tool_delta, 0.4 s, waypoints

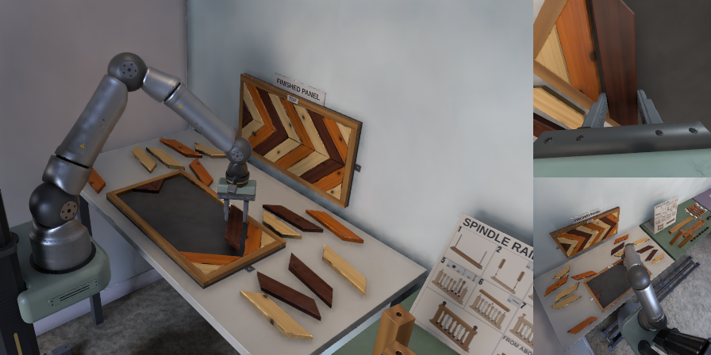R -40 841 1255, 0 100 -1, -100 0 3, 43. Base. Camera 888, 3 49 87, 100 -6 0

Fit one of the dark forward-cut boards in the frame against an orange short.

R489501506500500501490
